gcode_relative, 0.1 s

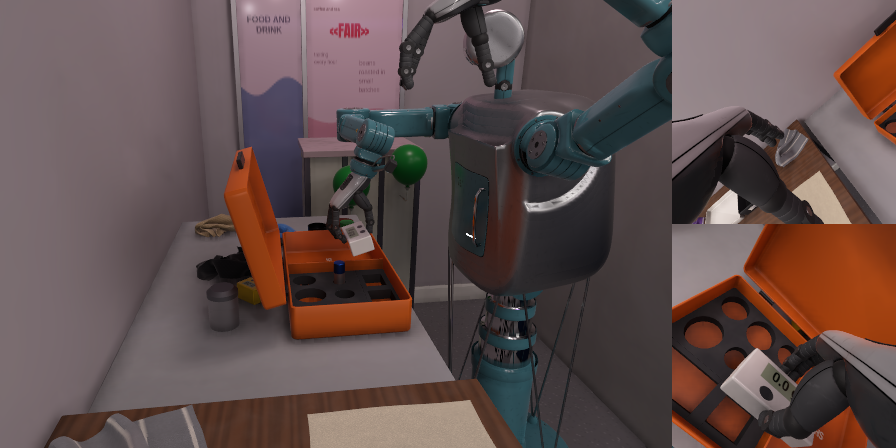R 421 30 959, -29 0 -96, 96 1 -29, 47, tips 15 17 124, 21 78 125, 4 79 125. L 372 428 1315, 0 0 -100, -100 0 0, 96, tips 15 12 123, 21 -106 124, 4 -106 125. Base. Camera 626 1099 1340, -14 -94 -31, -99 15 0

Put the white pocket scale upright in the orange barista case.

T1 G91 G1 X-2.5 Y20.7 Z-4.5 A0.0 B0.2 C-0.2 S32.0
